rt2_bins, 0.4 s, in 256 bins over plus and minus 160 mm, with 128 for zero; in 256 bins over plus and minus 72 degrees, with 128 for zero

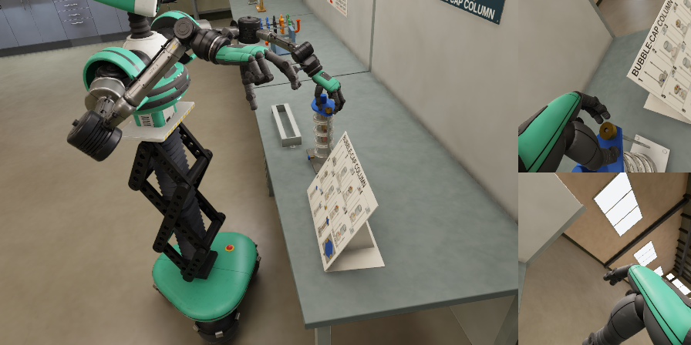R 552 -405 1399, 47 -25 -85, 86 -8 50, 96, tips 15 -10 123, 24 103 125, 6 103 125, -10 40 66, -22 39 59. L 589 163 1077, 0 0 -100, -96 28 0, 44, tips 15 -17 124, 24 -77 125, 6 -77 125, -10 -40 66, -21 -39 59. Base. Camera 765 -1127 1740, -28 76 -58, 96 27 -11

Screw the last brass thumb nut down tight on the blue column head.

0 128 128 128 128 128 128 0 128 128 128 128 128 128 128 128 128 128 128 128 128 128 128 128 128 129 128 128 168 136 128 128 128 128 128 128 128 128 128 128 128 128 128 128 128 128 128 128
